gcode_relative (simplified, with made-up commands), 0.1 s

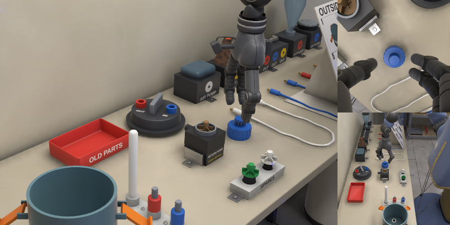R 550 -12 82, 1 0 -100, 77 -64 1, 61, tips 0 -43 176, 15 41 178, -15 41 178. Camera -43 921 616, 58 -67 -46, -74 -67 4

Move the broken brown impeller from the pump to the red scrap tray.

G91 G1 X0.1 Y12.3 Z15.2 A0.0 B0.0 C0.0 S61.4
